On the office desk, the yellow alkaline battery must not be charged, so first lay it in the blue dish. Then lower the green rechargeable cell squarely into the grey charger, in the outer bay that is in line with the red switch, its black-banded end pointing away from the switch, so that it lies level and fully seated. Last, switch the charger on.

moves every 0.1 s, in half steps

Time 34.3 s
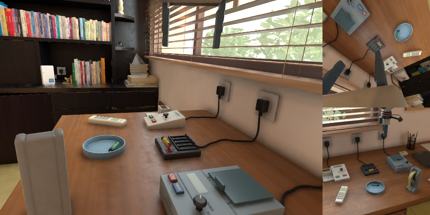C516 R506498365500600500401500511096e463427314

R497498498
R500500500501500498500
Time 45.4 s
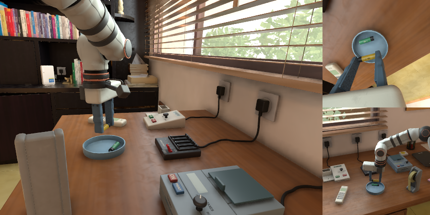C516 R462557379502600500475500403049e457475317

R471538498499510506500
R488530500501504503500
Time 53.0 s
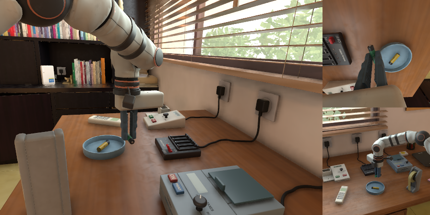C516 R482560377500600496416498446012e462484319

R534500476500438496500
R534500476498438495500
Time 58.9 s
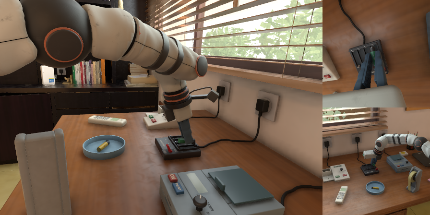C516 R524561380530594518525510404012e469496317

R498510499501500498500
R498508499503500495500
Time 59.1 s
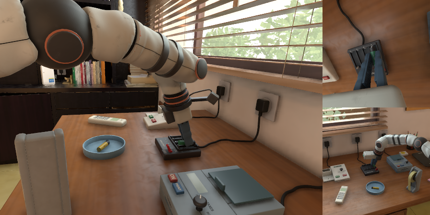C516 R524563380531593518525510404012e469497317

R499504497502500492500
R498502496501500489500
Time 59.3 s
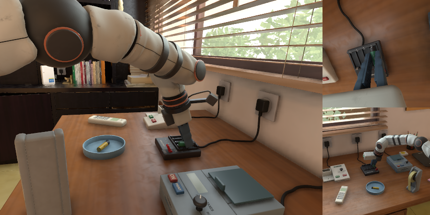C516 R524563380534592519525511404012e469496316

R497504498502500488500
hold
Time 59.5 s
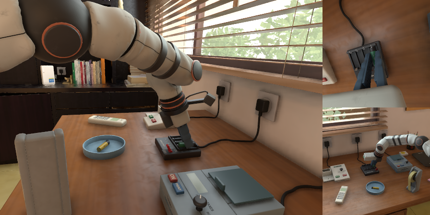C516 R524564380537591519525510404012e470494315

hold
hold
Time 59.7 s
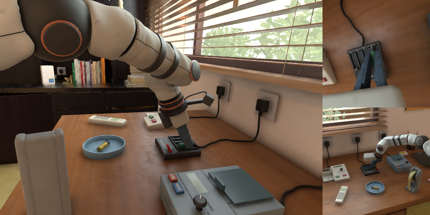C516 R524564380539590520525510404012e470494315

R498498499500500500510
R498498499500500500506
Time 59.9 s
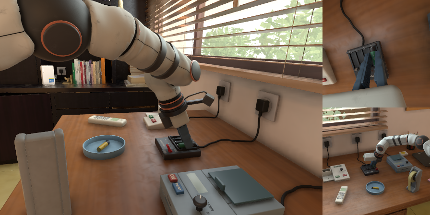C516 R524564380539590520525510404021e470494315

hold
hold
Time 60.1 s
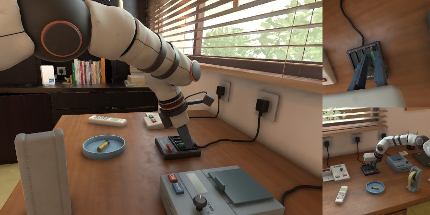C516 R525564380539590520525510404018e470494315

hold
hold
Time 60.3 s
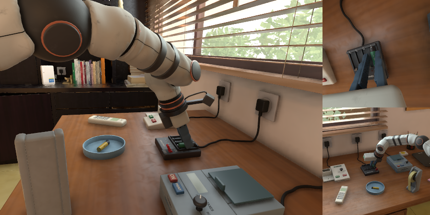C516 R525564380539590520525510404018e470494315

R497494498
R498486496
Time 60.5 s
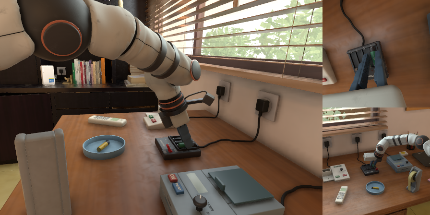C516 R524563380539590520525510404018e470494315

R499482497
R499482502
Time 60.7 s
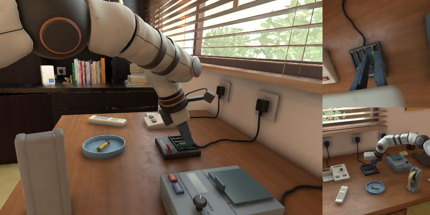C516 R525562380539590520525510404018e470493314

R500486509
R500494512
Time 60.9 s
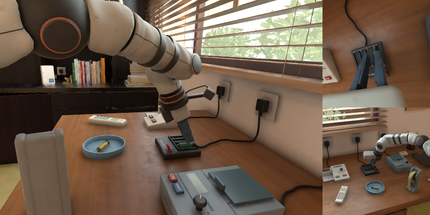C516 R525560381539590520525510404018e469493315

R501504510
R500510504
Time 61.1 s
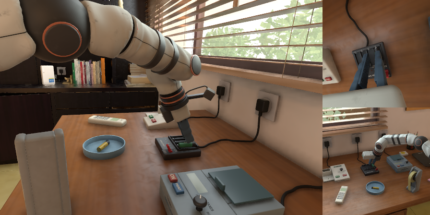C516 R525561382539590519525510404018e469495317

R498514499
R498518499
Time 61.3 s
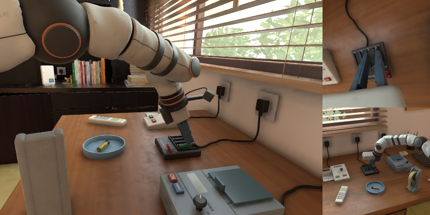C516 R525562382539590520525510404018e469495317

R499518497
hold
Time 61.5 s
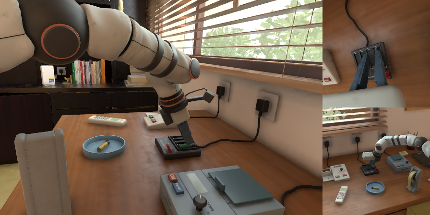C516 R525562382539590521525511404018e469496317

hold
R499500497499500502506
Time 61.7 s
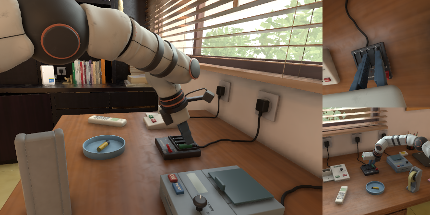C516 R525562382539590520525511404018e469496317

R498486496
R489476496496506502500
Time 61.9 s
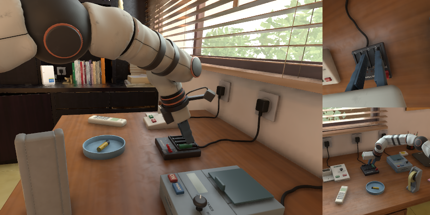C516 R525561382538590520525510404024e469495317

R474474492495512504500
R459484488493520505500
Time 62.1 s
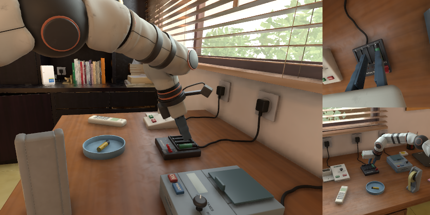C516 R522559381538591516519509402024e468493317

R447494484487528506500
R444498482485532506500
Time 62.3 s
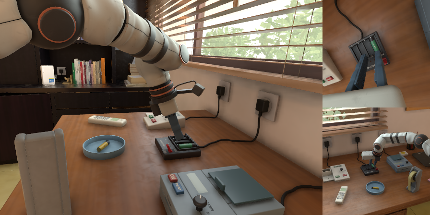C516 R516559379537593506507504400024e466491318

R444496482485534506500
R446496481486532504500
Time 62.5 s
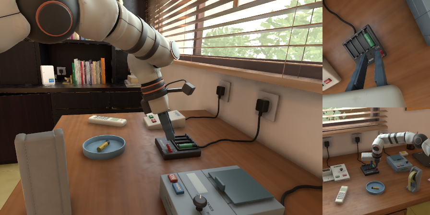C516 R510558377536593497494499400024e464489321

R452502484487528502500
R467516488492520502500
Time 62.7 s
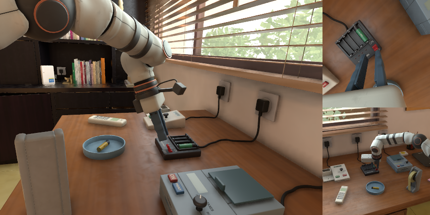C516 R505559376535593489485494401024e461488323

R485530494496510500500
R499532497497504501500
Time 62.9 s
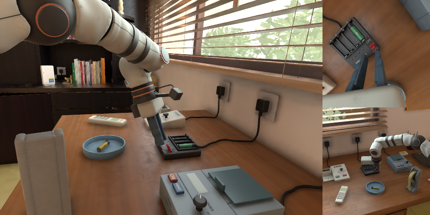C516 R505563376534593487482493402024e461489324

R504528500
R503522499
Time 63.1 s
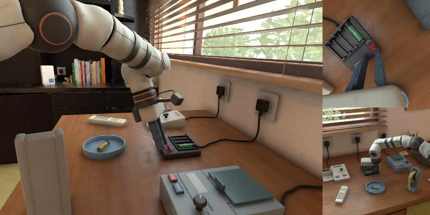C516 R505565376534593486481492402024e461492326

R500518500501498498500
R501516498496490500500
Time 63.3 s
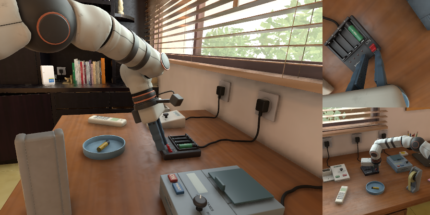C516 R506566376535593488482494402024e461492326

R505514498489482503500
R507512499484476505500
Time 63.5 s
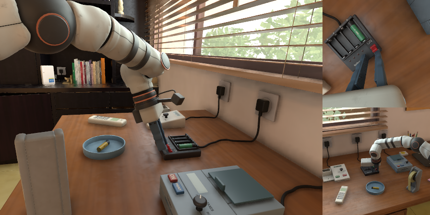C516 R506565376535593488490491401023e461493326

R507512499480474503500
R507512499481472501500
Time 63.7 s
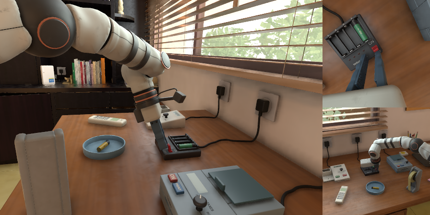C516 R507565376537592486499485401024e460494327

R507512499484470500500
R507514499488470500500
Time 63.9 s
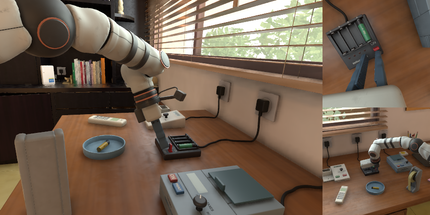C516 R508565377539591487510481402023e460494328

R507514499492474502500
R505504496
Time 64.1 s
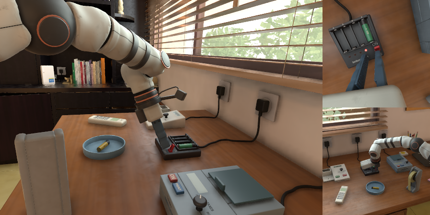C516 R508564377539591489518481404024e460493327

R500492496495500502500
R496482495
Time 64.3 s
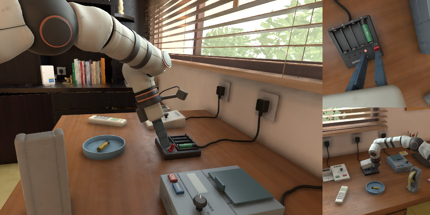C516 R509564377538591488517480404024e460493326

R491476495
hold
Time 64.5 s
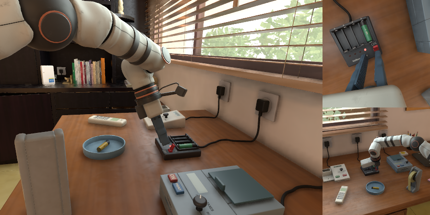C516 R508561376539591487517479404024e460491326

hold
R498498499
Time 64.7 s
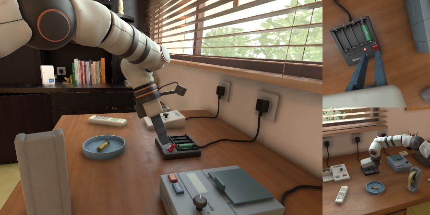C516 R508561376539591487517479404024e460491326

hold
R498496499501500498540
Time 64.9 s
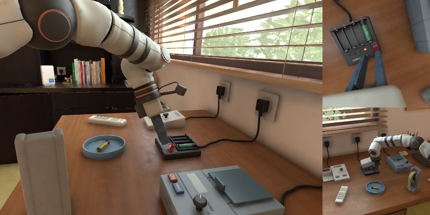C516 R508561376539591487517479404024e460491326

R495488497501500498540
R490476497500500500540
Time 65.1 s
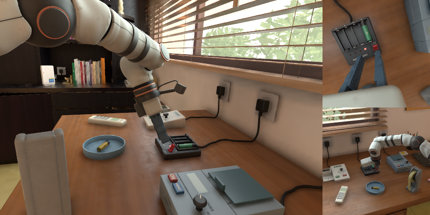C516 R508560376539591487517479404035e460490326

R484454496502500501540
R481434494500500500535
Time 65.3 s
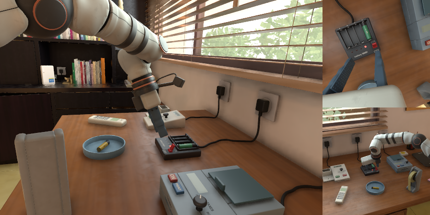C516 R506554376539591488517479404071e460487324

R477426492
R479430493
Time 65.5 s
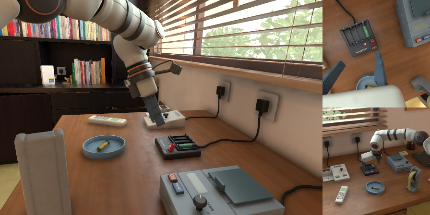C516 R503546375539591487517479404096e459483322

R485448494
R489470496
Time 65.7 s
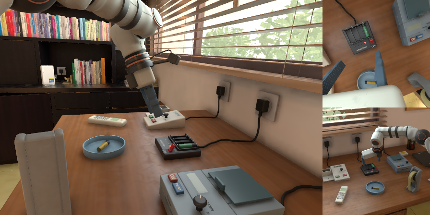C516 R502541375539591487517479404096e458480321

R492486498
R497494498
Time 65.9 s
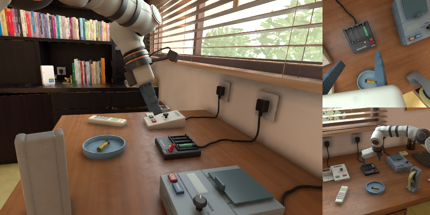C516 R502540375539591487517479404096e458479320

hold
hold
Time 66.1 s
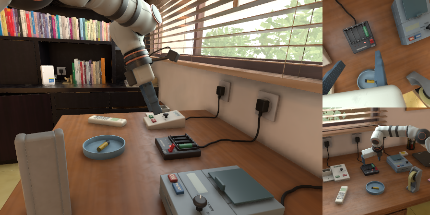C516 R502540375539591487517479404096e458479320

hold
hold
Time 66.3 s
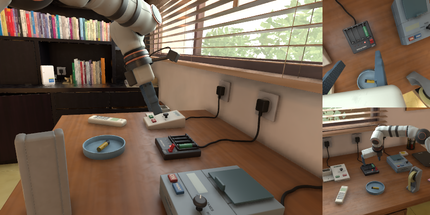C516 R502540375539591487517479404096e458479320

hold
hold
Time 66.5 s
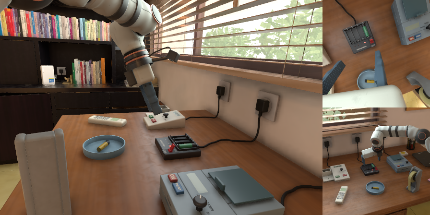C516 R502540375539591487517479404096e458479320

hold
hold
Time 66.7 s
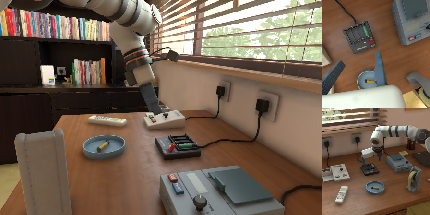C516 R502540375539591487517479404096e458479320

hold
hold
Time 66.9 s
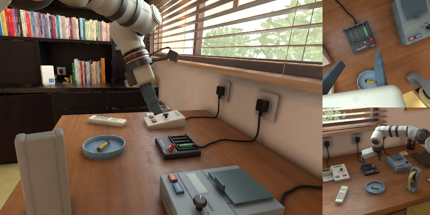C516 R502540375539591487517479404096e458479320

hold
hold
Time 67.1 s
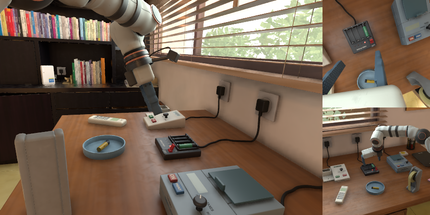C516 R502540375539591487517479404096e458479320

hold
hold
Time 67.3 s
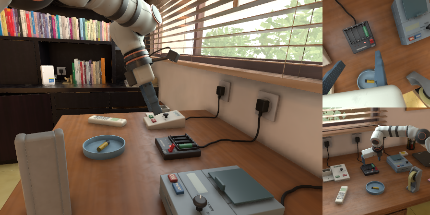C516 R502540375539591487517479404096e458479320

done
